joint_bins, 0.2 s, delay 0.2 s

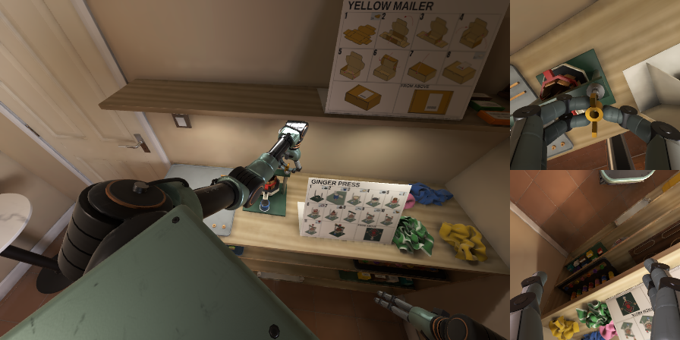R joints -8 10 120 9 -96 -85, 421 -270 1035, 25 0 -97, 0 100 0, 126, tips 0 -75 146, 12 74 147, -12 74 147. L joints 45 7 55 4 -101 91, 633 309 1087, -1 2 -100, 9 -100 -2, 11, tips 0 16 129, 12 -12 131, -12 -12 131. Torso joints 945. Base. Head 41 48. Camera 114 52 1705, 50 44 -74, 66 -75 0

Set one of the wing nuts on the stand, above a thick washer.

128 128 128 128 128 128 255 128 128 128 128 128 128 128 128 128 128 128 127 129 129 128 0 128 128 128 128 128 128 128 128 128 128 128 128 128 128 128
